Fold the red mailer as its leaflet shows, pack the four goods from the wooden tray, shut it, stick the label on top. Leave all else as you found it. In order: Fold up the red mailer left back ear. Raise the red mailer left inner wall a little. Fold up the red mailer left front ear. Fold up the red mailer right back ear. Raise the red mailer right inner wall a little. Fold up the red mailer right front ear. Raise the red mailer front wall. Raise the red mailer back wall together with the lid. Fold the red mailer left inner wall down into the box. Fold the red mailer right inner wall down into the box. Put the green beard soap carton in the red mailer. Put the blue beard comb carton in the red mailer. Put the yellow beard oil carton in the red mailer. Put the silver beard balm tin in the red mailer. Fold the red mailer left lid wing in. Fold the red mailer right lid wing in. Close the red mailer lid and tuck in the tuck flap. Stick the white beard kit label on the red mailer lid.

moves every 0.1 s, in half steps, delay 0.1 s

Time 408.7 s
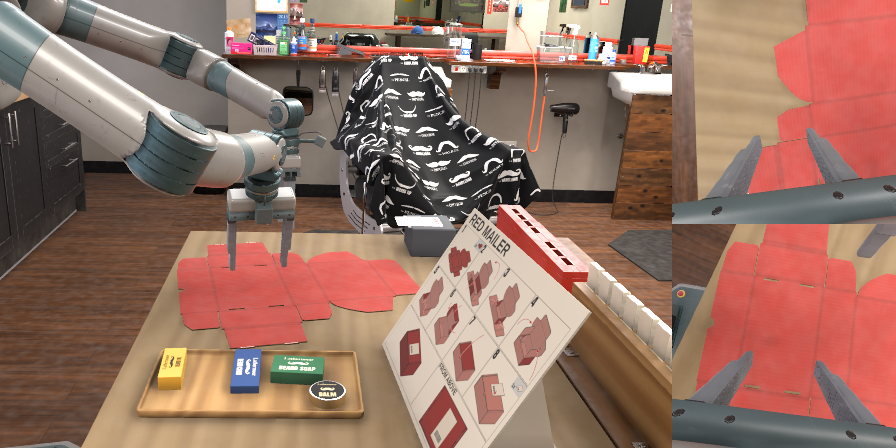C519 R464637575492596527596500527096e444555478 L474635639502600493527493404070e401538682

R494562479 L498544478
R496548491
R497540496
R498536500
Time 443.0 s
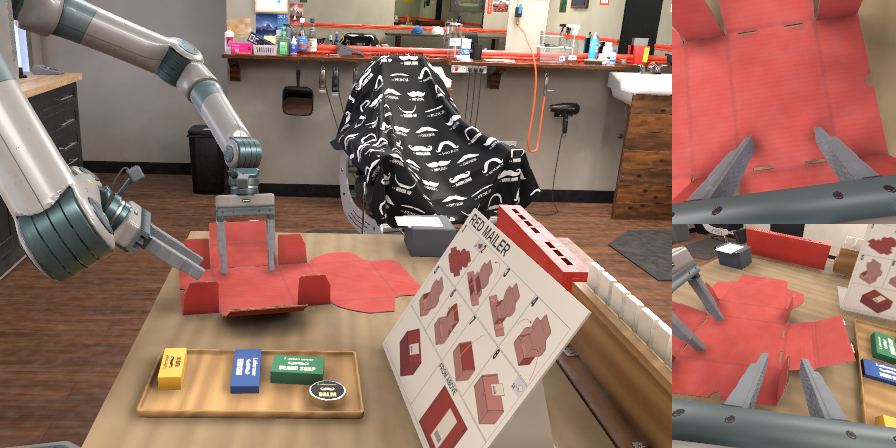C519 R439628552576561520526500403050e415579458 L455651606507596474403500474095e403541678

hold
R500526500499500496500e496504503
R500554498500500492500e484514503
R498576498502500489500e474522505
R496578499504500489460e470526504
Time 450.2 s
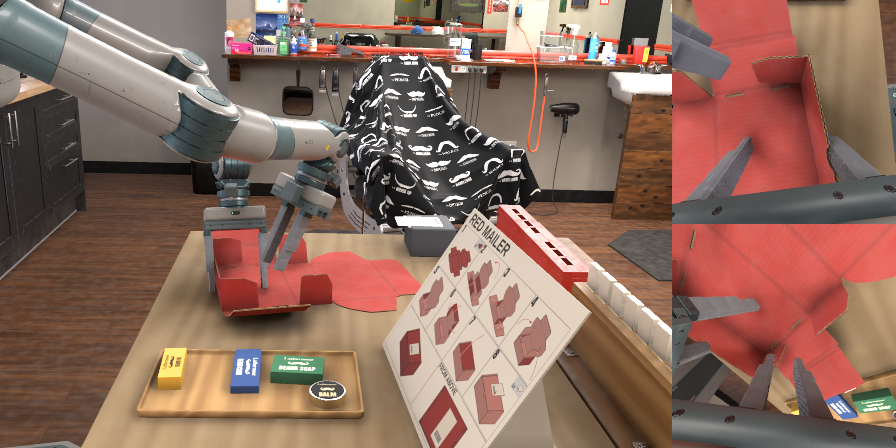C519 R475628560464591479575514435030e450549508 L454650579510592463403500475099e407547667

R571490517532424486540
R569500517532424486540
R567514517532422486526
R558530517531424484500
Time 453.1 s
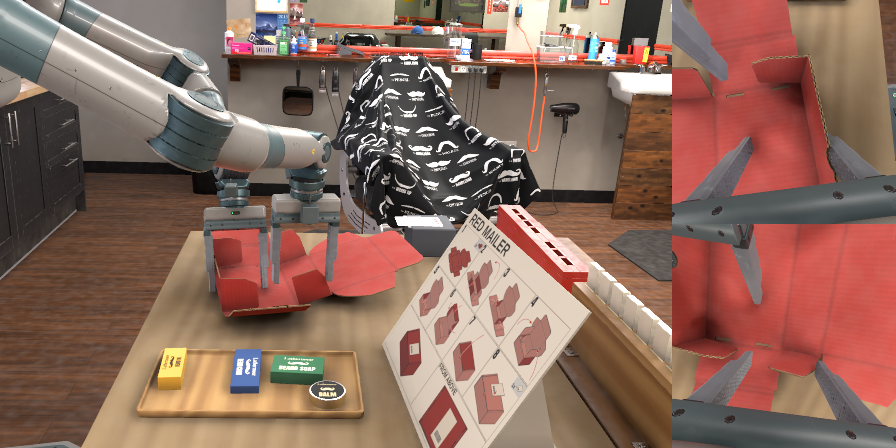C519 R488636564497600500596503526098e450549492 L454650579510592463403500475099e407547667

R465488489497500507488
R463492489
R459496488499498506491
R455500487
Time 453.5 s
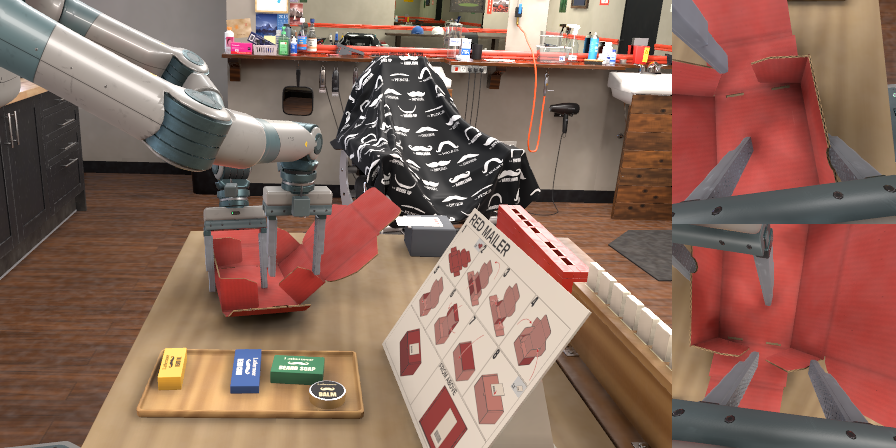C519 R484633562497600499597503526071e450548488 L454650579510592463403500475099e407547667

R452506485
R450512485
R448516484499500504481
R444522483500500500500
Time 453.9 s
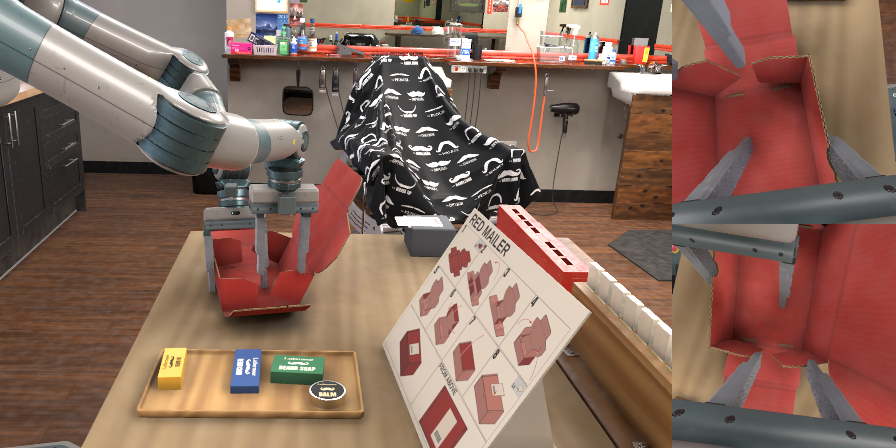C519 R477632561497600500596503527057e449549484 L454650579510592463403500475099e407547667

R446522482501500494478
R458520486501500494500
R476518491500500498482
R487520494
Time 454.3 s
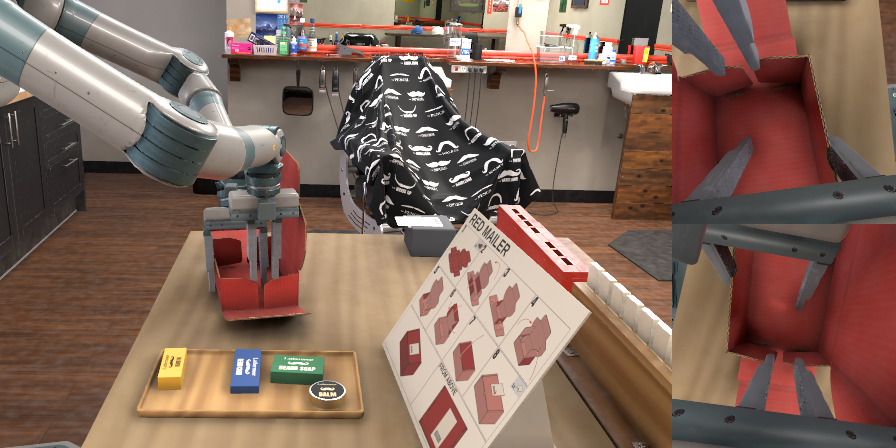C519 R469635558501600500596499527017e446551478 L454650579510592463403500475099e407547667

R498516498
R498518498
R498520498
hold
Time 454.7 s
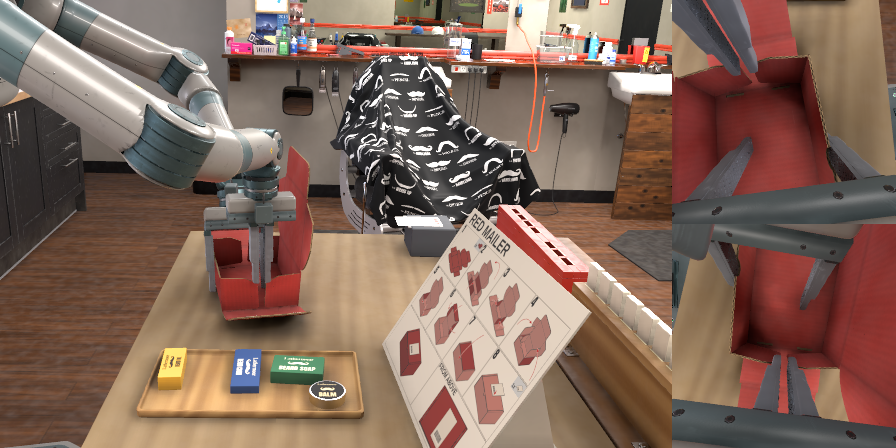C519 R468636558500600500596500527010e446552478 L454650580510592463403500475098e407547667

hold
hold
L493488504
L491452506
R500516498500500500500 L488404513e507438537
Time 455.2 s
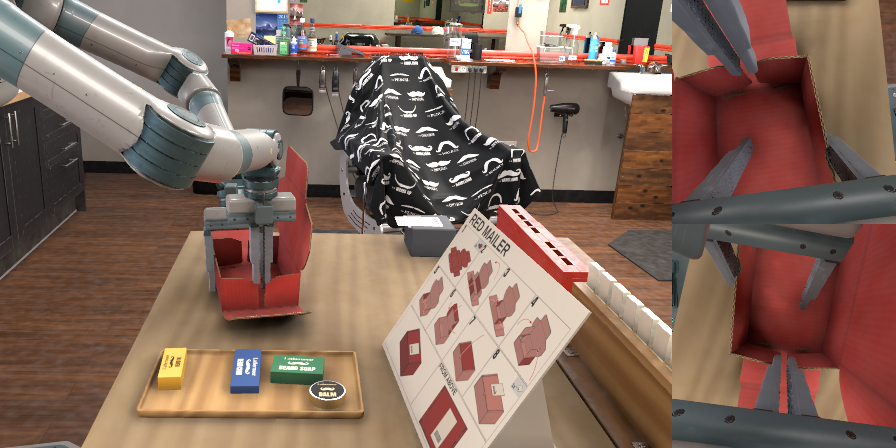C519 R468636558500600500596500527009e446553478 L453650579510592463403500475100e407547667

L487362519498498502500e503414556
L484358542497482496500e483414579
Re501502504 L485374570495462493500
R498516500 L488412602491442487500
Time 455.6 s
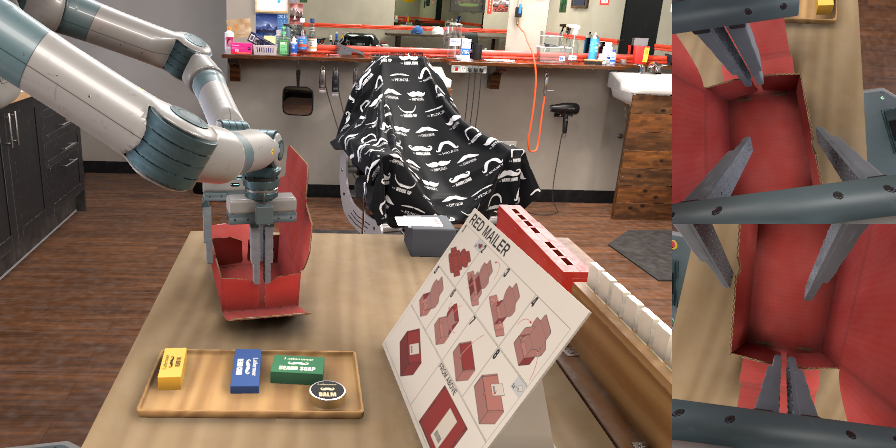C519 R468636558500600500596500527009e446553478 L452633583509592463404498473100e408535675

L490446626489430484500
L491472640488424482500
L493484648490420480460
L491490651490420480460
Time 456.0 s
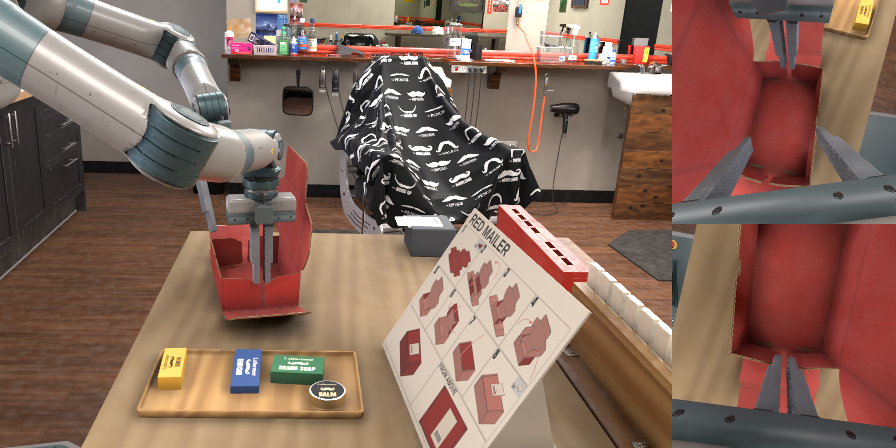C519 R468636558500600500596500527009e446552478 L450621601529589465420503441100e391533694

L491490653489420478460
L490490655489420478464e365534557
L490488657492420479500e376526545
L488488657492420479500e390520534
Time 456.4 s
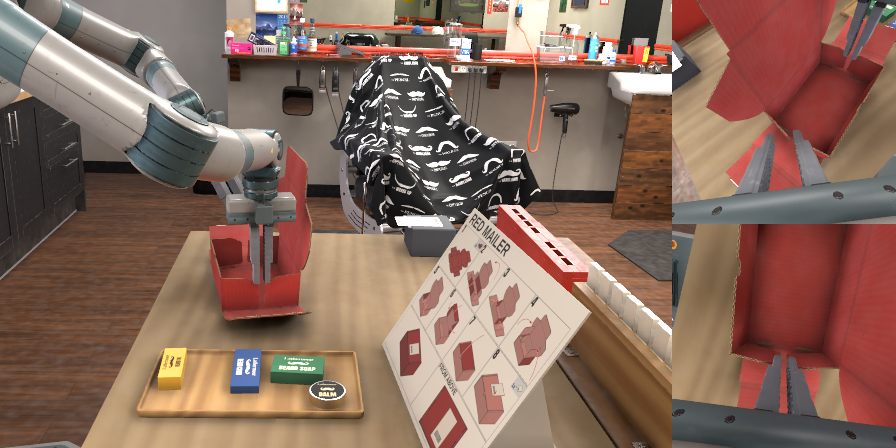C519 R468636558500600500596500526009e446552478 L449619626552583479455506411024e367540707

L488492655492420479500e401520526
L489512649490420480500e419530512
L494538636492422479500e440544498
L503582599493440483500e469562478
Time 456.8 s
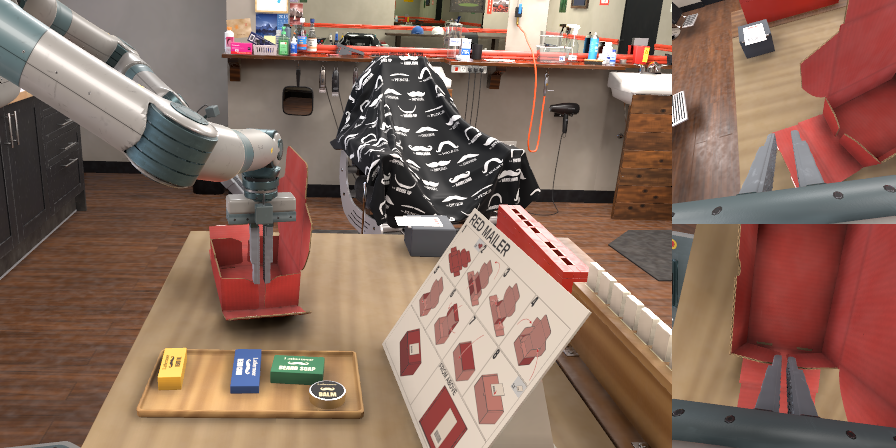C519 R468636558500600499596500526009e446552478 L447618652566575502499504400024e350543712

L511614557496464489500
L514622522499484494500
L513608506
L509572496
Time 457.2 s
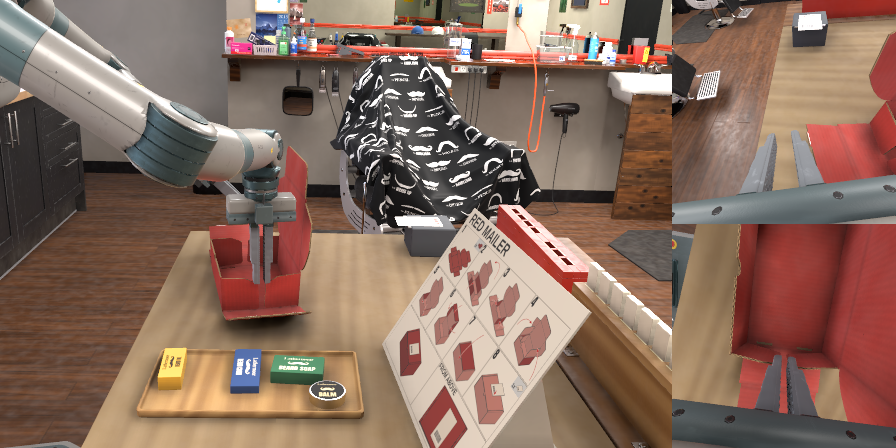C519 R468636558500600499596500526009e446552478 L448634665569571517526499403024e346553708

hold
hold
hold
hold
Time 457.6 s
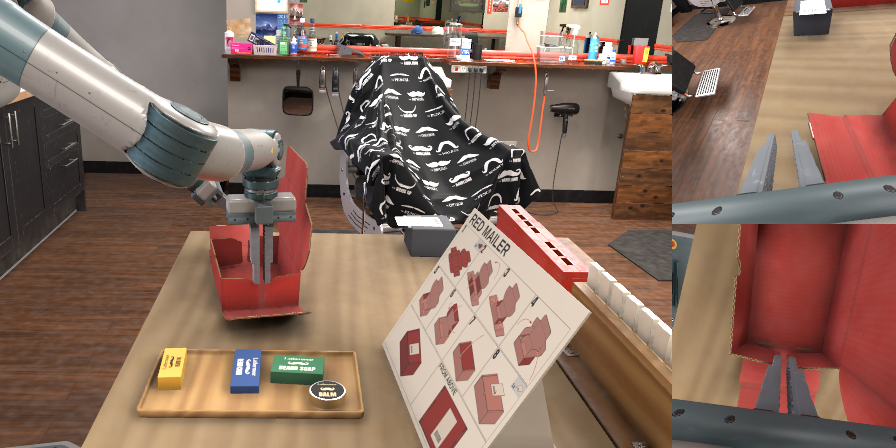C519 R468636558500600499596500526009e446552478 L449643665569570518526499403024e347559705

hold
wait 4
L504496479
L510490459e529512484
L515462442507500503500
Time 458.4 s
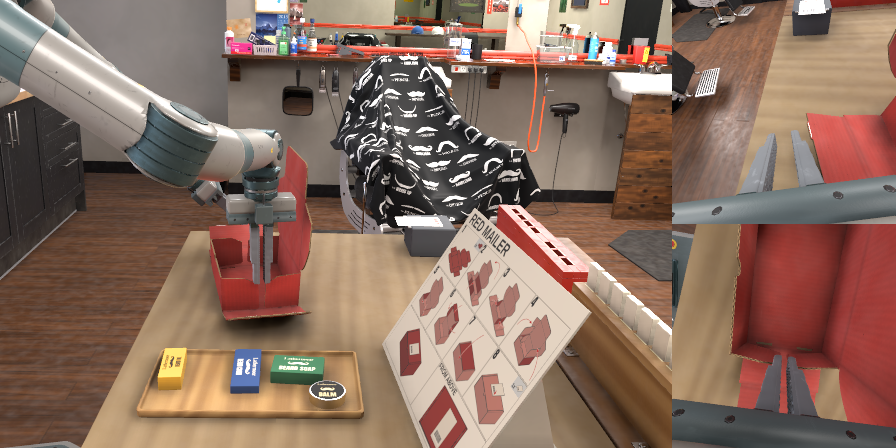C519 R468636558500600499596500526009e446552478 L450643664569570518526499403024e347559704

L517430440513500504512
L517406433522500506500
L519398429528500509516e587502464
L521402420533500510500e606508446
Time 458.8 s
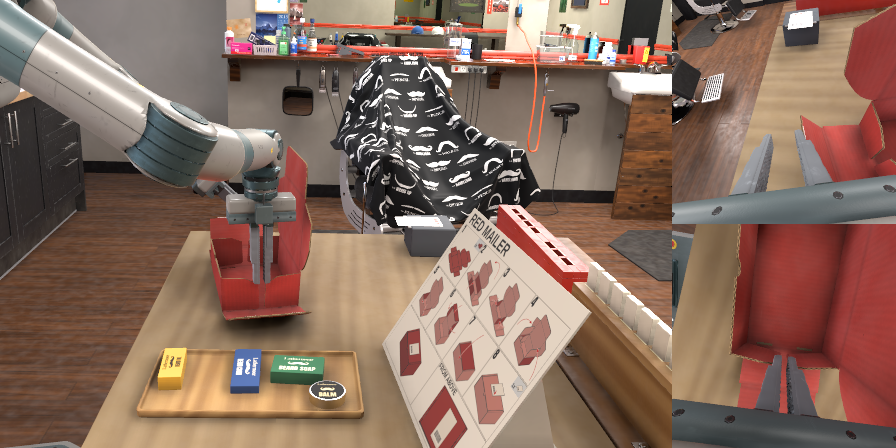C519 R468636558500600499596500526009e446552478 L452632655567570524526507404047e354560702

L524410414533500510512e617512430
L526426403524500508500e611518421
L527444397e598522417
L528466393502500500500e578526421
